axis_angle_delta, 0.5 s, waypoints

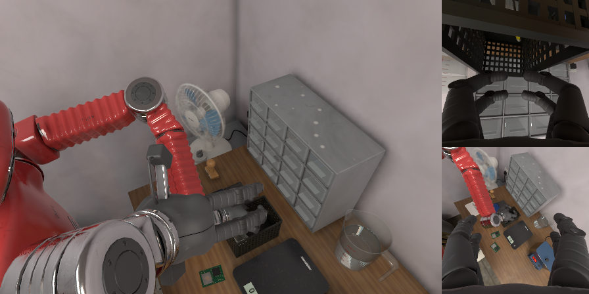R 379 -203 490, 56 47 -68, 79 -55 27, 126, tips 18 -74 147, 18 74 147, -18 74 147, -18 -74 147. L 573 -51 112, 80 17 -58, -20 98 0, 23, tips 18 20 130, 18 -19 130, -18 -19 130, -18 19 130. Camera 304 -420 855, 29 62 -73, 89 -45 -3

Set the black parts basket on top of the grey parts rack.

right position: 0.0 0.0 0.0
left position: 0.4 -0.2 3.8; rotation: -0.69 0.56 0.45 9.2; gripper: 3.2; thumb: 0.0 0.5 0.0; index: 0.0 -0.4 0.0; middle: 0.0 -0.5 0.0; ring: 0.0 0.6 0.0
